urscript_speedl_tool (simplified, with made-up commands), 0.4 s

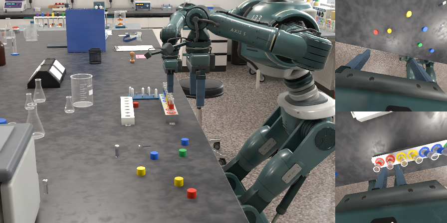R 10 493 1919, 1 100 0, -9 0 100, 22. L 79 360 1327, 0 100 1, -9 -1 100, 110. Base. Camera 613, 0 29 96, 100 0 0

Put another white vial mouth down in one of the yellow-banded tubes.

right: speedl(in_tool([0.083, 0.182, -0.023, 0.00, 0.00, 0.28]), a=5)
right: rq_move(204)
left: speedl(in_tool([0.000, 0.000, 0.000, 0.00, 0.00, 0.00]), a=5)
left: rq_move(0)
set_base([0.000, 0.000, 0.000])
